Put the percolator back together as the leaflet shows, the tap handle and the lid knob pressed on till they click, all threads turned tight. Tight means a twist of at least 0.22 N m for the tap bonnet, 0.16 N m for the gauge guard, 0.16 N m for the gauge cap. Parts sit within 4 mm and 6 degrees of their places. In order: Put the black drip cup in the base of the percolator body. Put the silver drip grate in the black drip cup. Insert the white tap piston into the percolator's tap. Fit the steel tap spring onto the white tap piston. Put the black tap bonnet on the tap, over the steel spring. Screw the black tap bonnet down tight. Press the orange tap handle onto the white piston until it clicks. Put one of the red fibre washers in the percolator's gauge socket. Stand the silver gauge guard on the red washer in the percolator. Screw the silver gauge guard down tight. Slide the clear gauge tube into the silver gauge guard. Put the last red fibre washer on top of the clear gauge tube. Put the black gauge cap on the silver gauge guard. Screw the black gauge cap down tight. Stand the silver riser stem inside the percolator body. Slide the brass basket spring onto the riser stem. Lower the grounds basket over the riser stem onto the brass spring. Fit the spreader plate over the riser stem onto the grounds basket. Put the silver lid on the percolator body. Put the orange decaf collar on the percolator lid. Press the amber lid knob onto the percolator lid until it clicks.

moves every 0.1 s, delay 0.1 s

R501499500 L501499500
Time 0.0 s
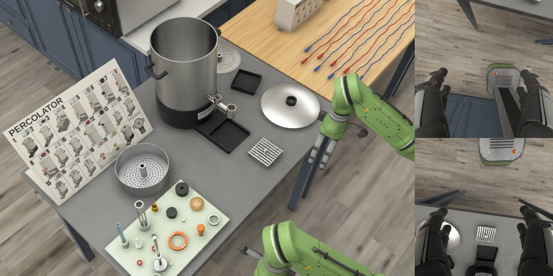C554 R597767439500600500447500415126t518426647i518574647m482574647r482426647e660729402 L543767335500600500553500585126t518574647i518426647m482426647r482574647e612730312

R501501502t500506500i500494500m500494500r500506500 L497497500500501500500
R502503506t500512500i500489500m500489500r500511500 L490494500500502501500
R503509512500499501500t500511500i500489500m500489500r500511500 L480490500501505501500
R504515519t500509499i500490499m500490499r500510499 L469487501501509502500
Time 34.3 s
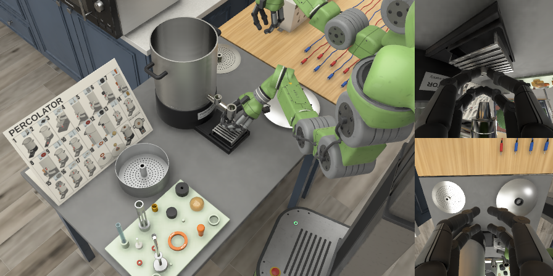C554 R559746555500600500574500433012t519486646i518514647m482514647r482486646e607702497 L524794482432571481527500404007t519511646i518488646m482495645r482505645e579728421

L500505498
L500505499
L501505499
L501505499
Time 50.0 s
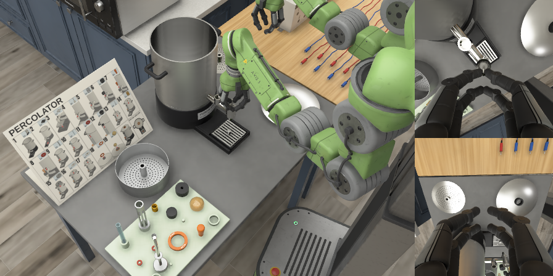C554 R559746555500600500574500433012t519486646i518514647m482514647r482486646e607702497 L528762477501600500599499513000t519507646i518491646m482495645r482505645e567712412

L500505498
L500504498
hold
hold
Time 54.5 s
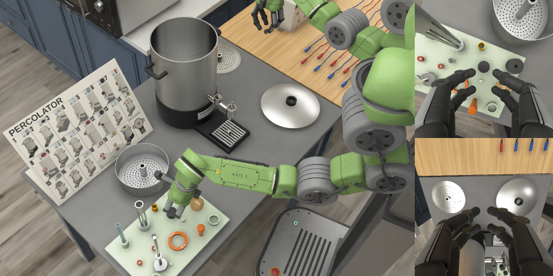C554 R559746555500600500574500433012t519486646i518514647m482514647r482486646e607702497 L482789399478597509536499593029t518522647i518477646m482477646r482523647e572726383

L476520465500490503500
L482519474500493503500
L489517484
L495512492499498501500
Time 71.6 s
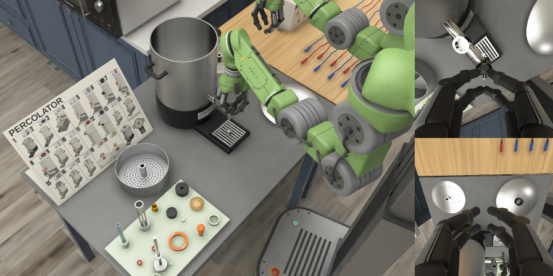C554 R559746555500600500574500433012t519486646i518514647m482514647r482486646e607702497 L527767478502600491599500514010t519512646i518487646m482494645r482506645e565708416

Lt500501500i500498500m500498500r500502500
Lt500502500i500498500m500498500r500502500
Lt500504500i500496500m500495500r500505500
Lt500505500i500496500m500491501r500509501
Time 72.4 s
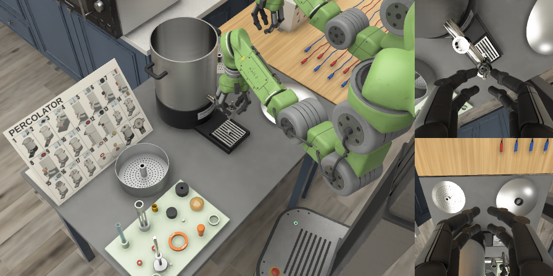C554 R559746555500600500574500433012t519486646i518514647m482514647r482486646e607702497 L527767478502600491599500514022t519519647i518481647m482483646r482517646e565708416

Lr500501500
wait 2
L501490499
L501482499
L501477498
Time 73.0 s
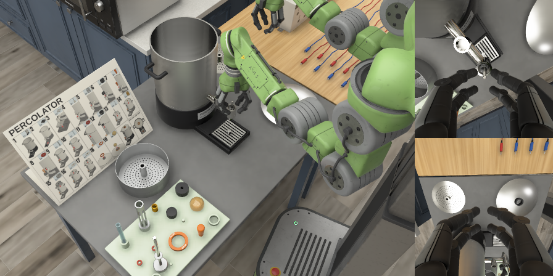C554 R559746555500600500574500433012t519486646i518514647m482514647r482486646e607702497 L527764478501600491599500514022t519519647i518481647m482482647r482519647e565708417

L500481497t500503500i500498500m500497500r500503500
L498488491t500508500i500492500m500491500r500508500
L495498484500500500500t500512500i500488500m500488500r500512500
L491507474501499500500t500509500
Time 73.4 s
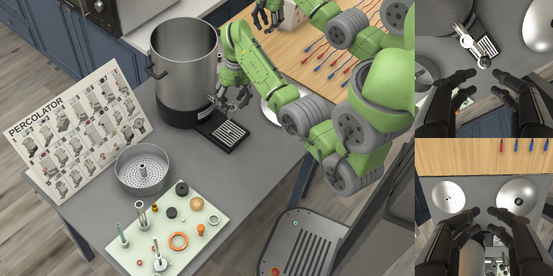C554 R559746555500600500574500433012t519486646i518514647m482514647r482486646e607702497 L527758476501600492599500514032t519524647i518477647m482476647r482523647e565704416

L486513467501498500500
L481519461501496500500i500498500
L476522459501495501500
L472525461502494501500
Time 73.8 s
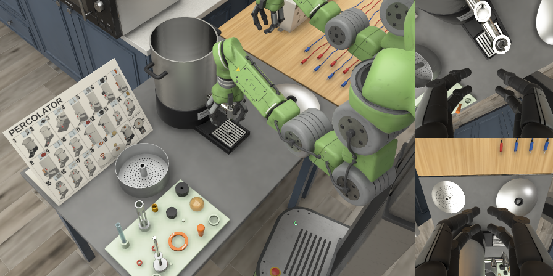C554 R559746555500600500574500433012t519486646i518514647m482514647r482486646e607702497 L520764463502600493598499518046t519531647i518469647m482469647r482531647e567708407

L469527464502493501500
L468528464502493501500
L468528465502493501500
L469528464502493501500
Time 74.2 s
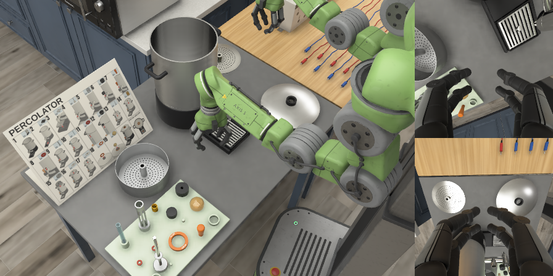C554 R559746555500600500574500433012t519486646i518514647m482514647r482486646e607702497 L507776448502600497596499527046t519531647i518469647m482469647r482531647e565714400

L470527464502493502500
L470527463502494502500
L469526464502495502500
L472525468501497502500
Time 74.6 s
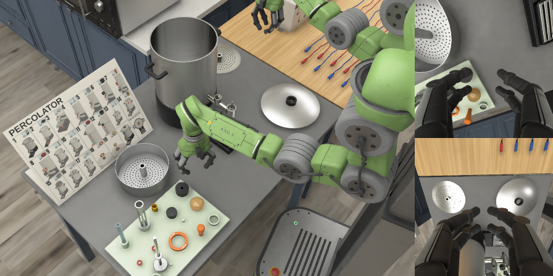C554 R559746555500600500574500433012t519486646i518514647m482514647r482486646e607702497 L495787434501600499593499536046t519531647i518469647m482469647r482531647e562719396

L477524474500498502500
L485521484500499501500
L492516491
L497508496
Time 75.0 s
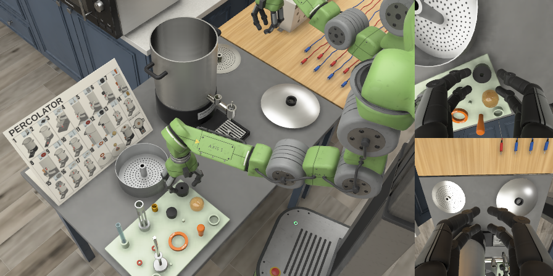C554 R559746555500600500574500433012t519486646i518514647m482514647r482486646e607702497 L486797424501600500592499539046t519531647i518469647m482469647r482531647e557722394

hold
L501499500
hold
hold
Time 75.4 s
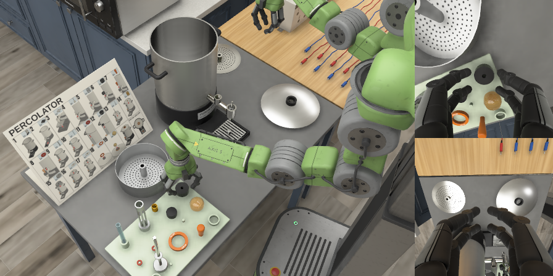C554 R559746555500600500574500433012t519486646i518514647m482514647r482486646e607702497 L486798424500600500592500539046t519531647i518469647m482469647r482531647e556723394

hold
L501500500
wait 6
L500507500500499500500
L500514500
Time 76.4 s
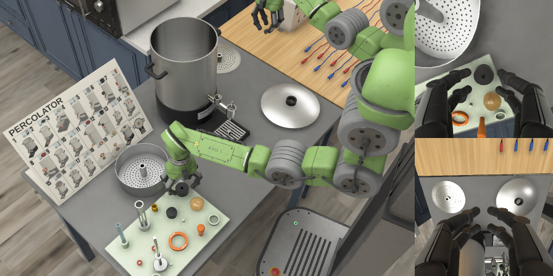C554 R559746555500600500574500433012t519486646i518514647m482514647r482486646e607702497 L486798424500600500592500539046t519531647i518469647m482469647r482531647e556723394

L501516499
L501513499
L501508499
hold
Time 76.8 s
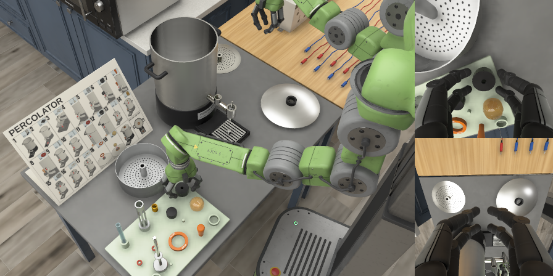C554 R559746555500600500574500433012t519486646i518514647m482514647r482486646e607702497 L486804424500600500592500539046t519531647i518469647m482469647r482531647e555724395

hold
Lt500497500i500503500m500503500r500497500e502506499
Lt500495500i500505500m500505500r500495500
Lt500495500i500505500m500505500r500495500
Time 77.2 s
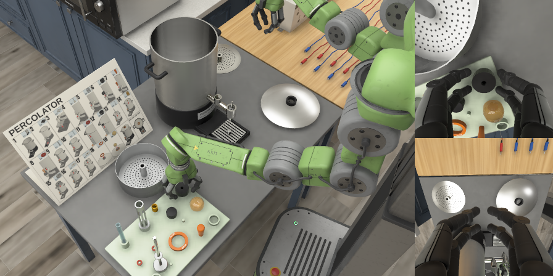C554 R559746555500600500574500433012t519486646i518514647m482514647r482486646e607702497 L486805424500600500592500539045t519531647i518470647m482469647r482531647e555725395

Lt500495500i500505500m500505500r500495500
Lt500495500i500505500m500505500r500495500
Lt500495500i500505500m500505500r500495500
Lt500495500i500505500m500505500r500495500
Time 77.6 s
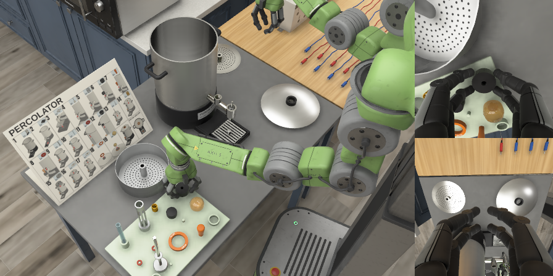C554 R559746555500600500574500433012t519486646i518514647m482514647r482486646e607702497 L486805424500600500592500539032t519524647i518476647m482476647r482524647e555725394

Lt500495500i500502500m500505500r500495500
Lt500499500m500501500r500499500
Lt500487495i500520493m500518493r500482493
Lt500475488i500536481m500535482r500466482
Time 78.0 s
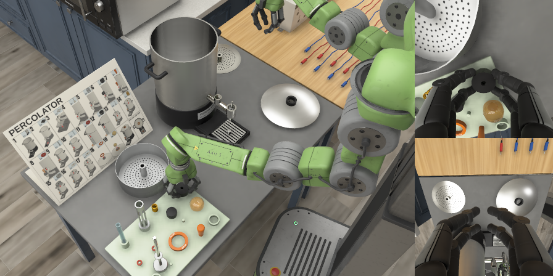C554 R559746555500600500574500433012t519486646i518514647m482514647r482486646e607702497 L486805424500600500592500539027t519521647i518477647m482479647r482521647e555725394

Lt500472485i500540477m500539478r500461478
Lt499478490i500530485m500531485r500470486
Lm500530485
Lt498479490i500531485r500470485
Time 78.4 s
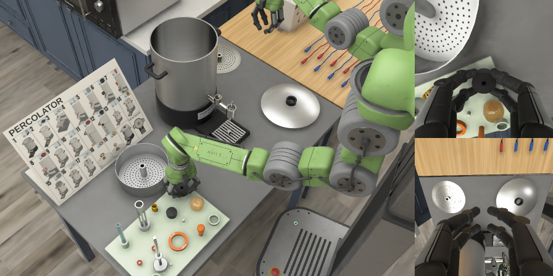C554 R559746555500600500574500433012t519486646i518514647m482514647r482486646e607702497 L486805424500600500592500539020t520518646i518482645m482483645r482518645e555725394

hold
hold
L501490499
L501480501
L505472507e505496501
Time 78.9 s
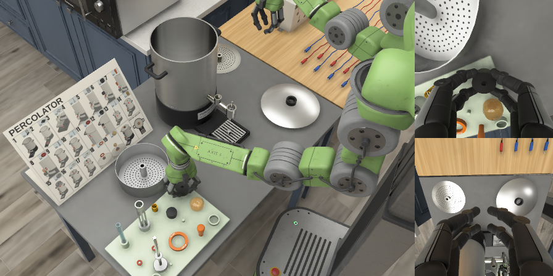C554 R559746555500600500574500433012t519486646i518514647m482514647r482486646e607702497 L486802424500600500592500539020t520518646i518482646m482482645r482518645e556725394

L512470514t498475488i500535482m500534482r500466482e507495502
L519467524t498472485i501538477m501537478r501462478e509494505
Re499500501 L524467532500501500500t498470483i501542474m501541474r501459474e510490508
L528468536
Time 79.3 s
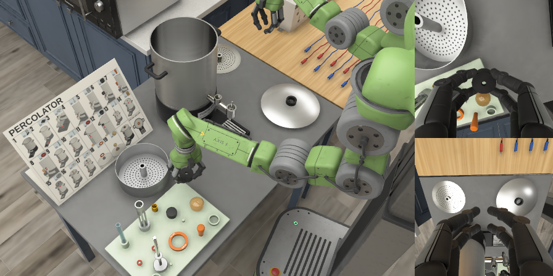C554 R559746555500600500574500433012t519486646i518514647m482514647r482486646e607702497 L491790432499600500592501539020t520517646i518482645m482483645r482518645e559723395

L528468538500502499500i501542474m501541474
L528467538500502499500i501542474m501541474r501459475
L528466537500502499500
L528465536500502499500
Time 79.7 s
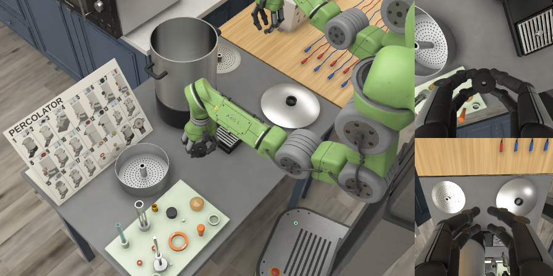C554 R559746555500600500574500433012t519486646i518514647m482514647r482486646e607702497 L502777447499600500593501537020t520517645i518482645m482482645r482518645e563718399

L528465536500503499500
L528466537500503499500
L528468538500502499500
L529474540500502499500
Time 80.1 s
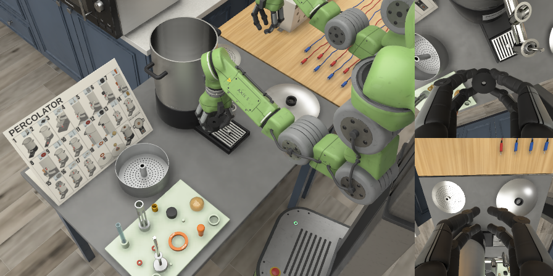C554 R559746555500600500574500433012t519486646i518514647m482514647r482486646e607702497 L513763462499600500594501533020t520517645i518482645m482482645r482518645e565711404

L529481540t498473486i501539477m501538477r501462478
L526489535t498476488i501536481m501535481r501466482
L521495528501501499500t498478489i501533483m501532483r501468484e501497517
L513501517t498479490i501532484m501531484r501470485
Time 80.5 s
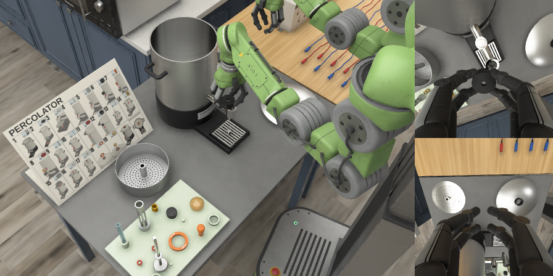C554 R559746555500600500574500433012t519486646i518514647m482514647r482486646e607702497 L524756478500600499595501532020t520517645i518482646m482482645r482518645e565704413

L507504508i501531485m501530485r501470486
L503503502i501531485m501530485r501470486
Li501531485m501530485r501470486
Li501531485m501530485r501470485
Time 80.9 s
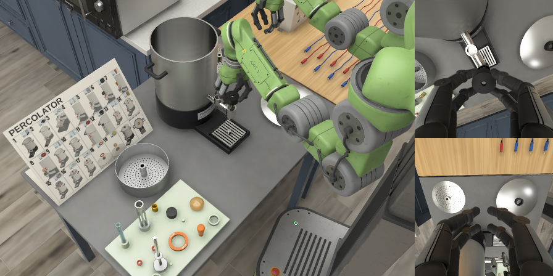C554 R559746555500600500574500433012t519486646i518514647m482514647r482486646e607702497 L527758482500600500595500531020t520518645i518481646m482482645r482518645e566705416

Li502531485m502530485r502470485
Li502531485m502530485r502470486
Li502531485m502530485r502470486
Li502531485m502530485r502470486
Li502531485m502530485r502470486
Li502531485m502530485r502470486
Li502531485m502530485r502470486
Li502531484m502530484r502470485
Li502531484m502530484r502470485
L500499498i502531485m502530485r502470485
Li502531485m502530485r502470485
Li502531485m502530485r502470486
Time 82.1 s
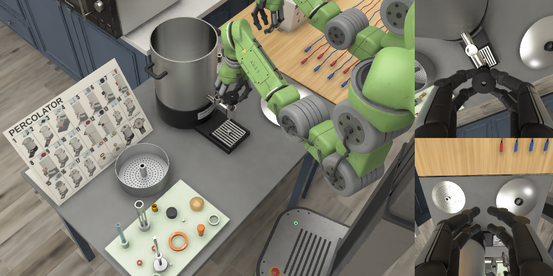C554 R559746555500600500574500433012t519486646i518514647m482514647r482486646e607702497 L526758482500600500595500531020t520518645i518482646m482482645r482518645e566705416

Li502531485m502530485r502470486
Li502531484m502530484r502470485
Li502531484m502530484r502470485
Li502531485m502530485r502470486
Li502531485m502530485r502470486
Li502531485m502530485r502470486
Li502531484m502530484r502470485
Li502531484m502530484r502470485
Li502531485m502530485r502470486
Li503531485m503530485r503470486
Li503531484m503530484r503470485
L501501498i503531484m503530484r503470485
L502503498500500501500i503531484m503530484r503470485
L502504499i503531485m503530485r503470486
L501504499i503531485m503530485r503470486
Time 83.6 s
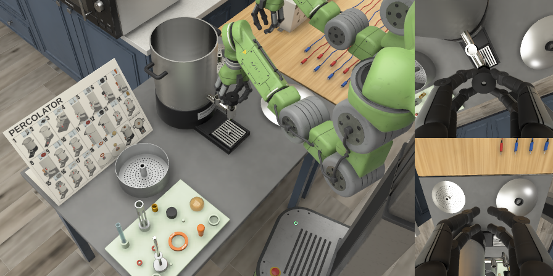C554 R559746555500600500574500433012t519486646i518514647m482514647r482486646e607702497 L527759482500600500595500531020t520518645i518482646m482482645r482518645e566705416

L501505498i503531484m503530484r503470485
L501506498i503531484m503530484r503470485
L500506498i503531484m503530484r503470485
L500505499i503531484m503530484r503470485
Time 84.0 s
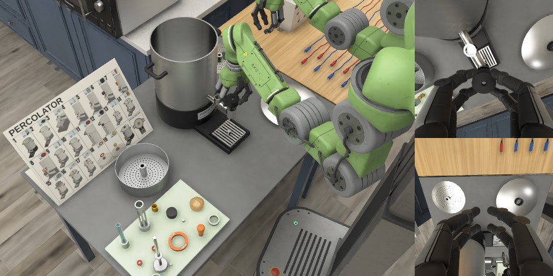C554 R559746555500600500574500433012t519486646i518514647m482514647r482486646e607702497 L527761482499600500595501531020t520518645i518482646m482482645r482518645e566707415

L500505499i503531484m503530484r503470485
L501505499i503531484m503530484r503470485
L501505498i503531484m503530484r503470485
L501506498i503531484m503530484r503470485
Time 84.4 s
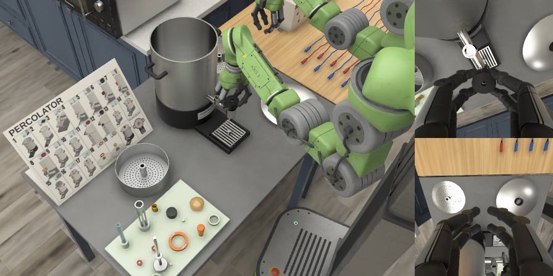C554 R559746555500600500574500433012t519486646i518514647m482514647r482486646e607702497 L527763482499600500595501531020t520518645i518482646m482482645r482518645e566708415

L500506498i503531484m503530484r503470485
L500505498i503531484m503530484r503470485
L500504499i503531484m503530484r503470485
L501503499i503531484m503530484r503470485
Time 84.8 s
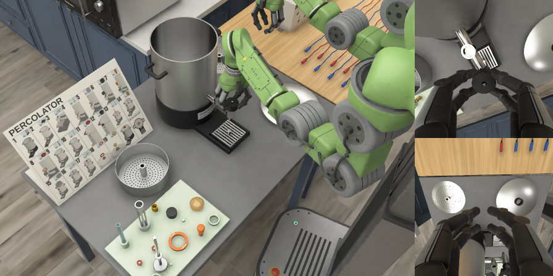C554 R559746555500600500574500433012t519486646i518514647m482514647r482486646e607702497 L527766482499600500595501531020t520518645i518482646m482482645r482518645e566709415

Li503531484m503530484r503470485
Lt497479490i503531484m503530484r503470485
Li503531484m503530484r503470485
Li504531484m503530484r504470485
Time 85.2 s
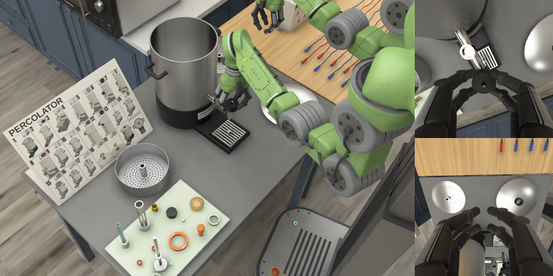C554 R559746555500600500574500433012t519486646i518514647m482514647r482486646e607702497 L527767482499600500595501531020t519518645i518482646m482482645r482518645e566709415

L500501498i504531485m504530484r504470485
L500502498i504531485m504530484r504470485
L501502498i504531485m504530484r504470485
L501501499i504531484m504530484r504470485
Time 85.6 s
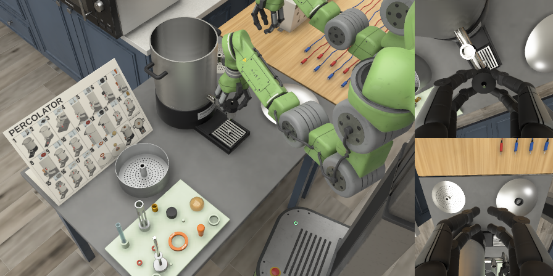C554 R559746555500600500574500433012t519486646i518514647m482514647r482486646e607702497 L527767482499600500595501531020t519518645i518482646m482482645r482518645e566709415

Li504531484m504530484r504470485
L501500498500504500500i504531484m504531484r504471485
L501500498500517500500i504531485m504530485r504470486
L501501498500532500500i504531485m504530485r504471486
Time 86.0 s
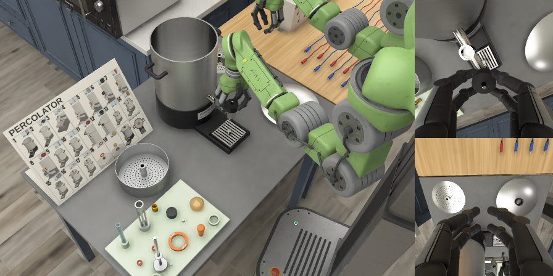C554 R559746555500600500574500433012t519486646i518514647m482514647r482486646e607702497 L527768482499600500596501527021t519518645i518481646m482482645r482518645e566710415

L501501498500545500500t498475488i503535481m503534481r503467482
L501500498500554500500t498473486i503539477m503538477r503463479
L501500498500558500500t498470483i503542473m503542473r503460475
L501501498499558500500t498470484i503542473m503542473r503460475
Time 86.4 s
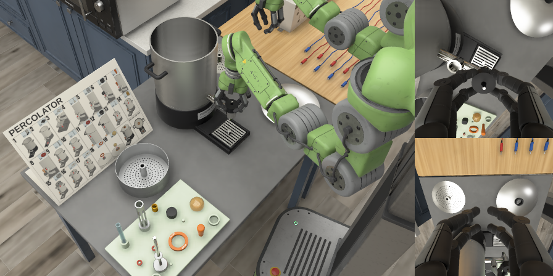C554 R559746555500600500574500433012t519486646i518514647m482514647r482486646e607702497 L527768482499600500593501463020t519518645i518481646m482482645r482517645e566712415

L501501498499559500500i503542473m503542473r503460475
L501500498500559500500i503542474m503542473r503460475
L501500498500559500500i503542474m503542473r503460475
L502501498500559500500i503542474m503542473r503460475
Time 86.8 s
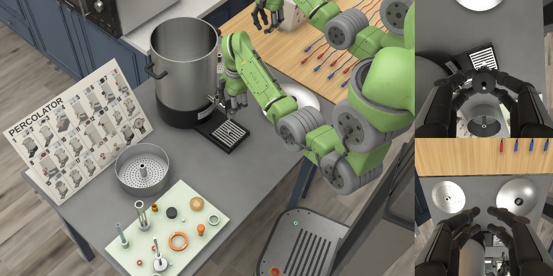C554 R559746555500600500574500433012t519486646i518514647m482514647r482486646e607702497 L527768482499600500536501407020t519517645i518481646m482482645r482517645e566715415

L502501498499558500500i503542474m503542473r503460475
L502500498499558500500i503542474m503542473r503460475
L502500498499558500500i503542474m503542473r503460475
L502501498500558500500i503542474m503542473r503460475
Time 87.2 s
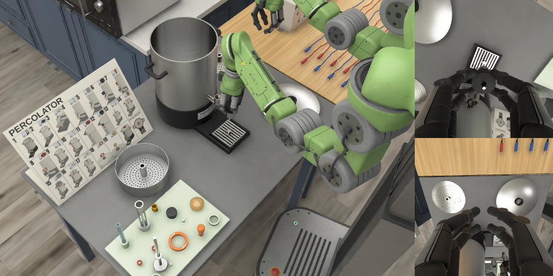C554 R559746555500600500574500433012t519486646i518514647m482514647r482486646e607702497 L526768482500600500455500410020t519517645i518481646m482482645r482518645e566717416

L502501497500558500500i503542474m503542473r503460475
L502500497500559500500i503542474m503541473r503459475
L502500497499559501500i503542474m503541473r503459475
L502501497499559501500i503542474m503541473r503459475
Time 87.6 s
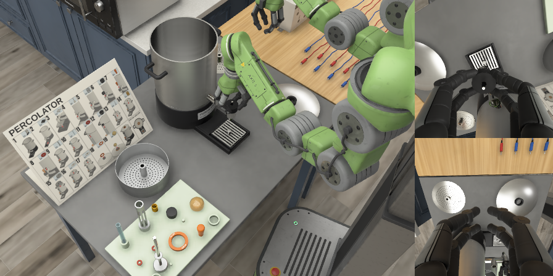C554 R559746555500600500574500433012t519486646i518514647m482514647r482486646e607702497 L527768482500600500404500472020t519517645i518482646m482482645r482518645e565720416

L501501497500559500500i503542474m503541473r503459475
L501501497500558500500i503542474m503541474r503459475
L501500497500558500500i503542474m503541474r503459475
L501501498499558501500i503542474m503541474r503459475
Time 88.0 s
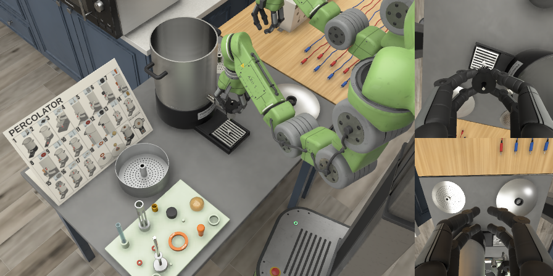C554 R559746555500600500574500433012t519486646i518514647m482514647r482486646e607702497 L527768482500600501414499551020t519518645i518482645m482483645r482518645e565723417

L501501498499559501500i503542474m503541474r503459475
L501501497500557500500i503542474m503541474r504459475
L501501497500549500500i504542474m503541474r504459475
L501500498500539500500i504542474m503541474r504459475
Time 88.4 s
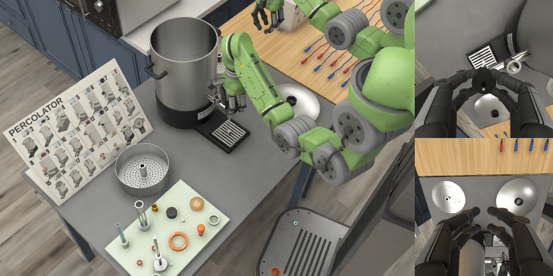C554 R559746555500600500574500433012t519486646i518514647m482514647r482486646e607702497 L527768482500600500478499598020t519518645i518482645m482483645r482518645e565725417

L501500498500522500500i504542474m504541474r504459475
L501500498500508500500i504542474m504541474r504459475
Li504542474m504541474r504459475
Li504542474m504541474r504459475
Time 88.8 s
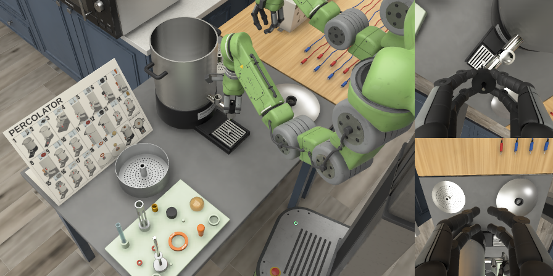C554 R559746555500600500574500433012t519486646i518514647m482514647r482486646e607702497 L527768482500600500505500600020t519518645i518482646m482483645r482518645e565726417

Lt499478490i503532484m503531484r503469485
Lt499493498i501510497m501510497r501490497
Lt500501500i500499500m500499500r500501500
Lt500501500i500499500m500499500r500501500
Lt499501500i500499500m500498500r500501500
Lt499502500i500498500m500498500r500501500
Lt499506500i500494500m500493500r500507500
Lt499509500i500492500m500491500r500509500
Lt499509500i500492500r500509500
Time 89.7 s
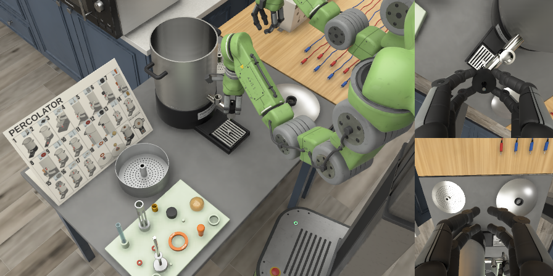C554 R559746555500600500574500433012t519486646i518514647m482514647r482486646e607702497 L527769482500600500505500600029t519523646i518477646m482478646r482522646e565726417

L500498498t500503501i500496501m500497501r500504501
L500497498500496500500i500499501r500500501
L500497499500482500500t500498500
L501497499500466500500i500501500r500499500
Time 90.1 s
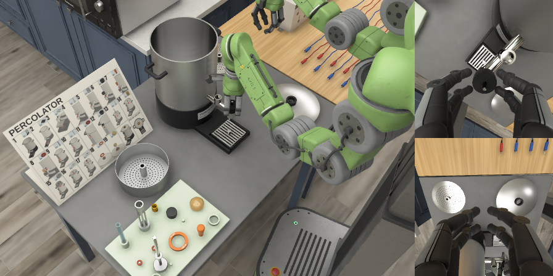C554 R559746555500600500574500433012t519486646i518514647m482514647r482486646e607702497 L527768482500600500503500600043t519529647i518470647m482471647r482530647e565726417

L501498499500452500500
L500498499500445500500
L500499499500442500500
L500499498500441500500
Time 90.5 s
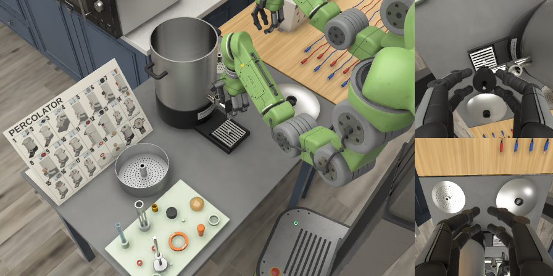C554 R559746555500600500574500433012t519486646i518514647m482514647r482486646e607702497 L527768482500600500445500584041t518528646i518471647m482472647r482528647e565724417

L501499498500441500500
L501499498500441500500
L501499499500441500500e500494500
L500499499500441500500
